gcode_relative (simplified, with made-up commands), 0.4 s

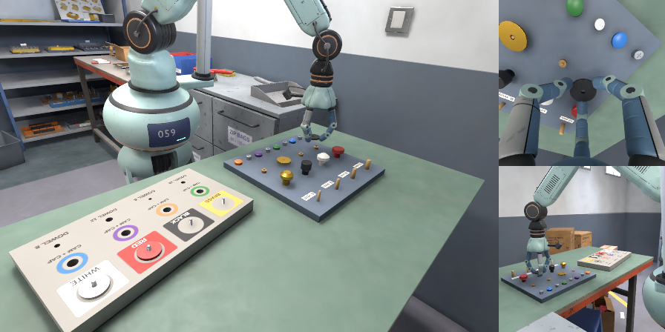R 411 310 74, 1 0 -100, -16 99 0, 33, tips 0 -23 147, 22 13 147, -21 12 146. Base. Camera 922 -316 383, -70 53 -47, 59 81 4

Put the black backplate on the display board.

G91 G1 X23.7 Y-88.0 Z5.4 A-0.1 B0.2 C0.0 S17.7
